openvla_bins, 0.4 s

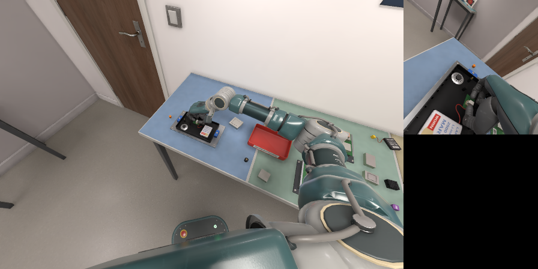R -23 -63 728, -4 53 85, -90 -39 20, 7, tips 18 31 106, 18 63 108, 6 43 74, -10 40 66, -21 39 59. Base. Head -11 57. Camera 586, 0 -55 -84

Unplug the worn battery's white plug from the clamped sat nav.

128 128 128 128 128 128 1 128 132 128 128 124 128 128 128 128 128 128 128 128 128 128 128 128 128 128 128
